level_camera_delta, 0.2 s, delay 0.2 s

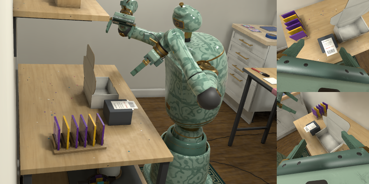R -36 501 1744, -19 54 -82, -98 -9 17, 110. L 69 552 1392, -63 78 3, 24 15 96, 110. Base. Camera 828, 6 43 90, 99 -13 0

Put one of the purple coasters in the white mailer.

R411508494503468498500 L454541424507468506500 B500500500
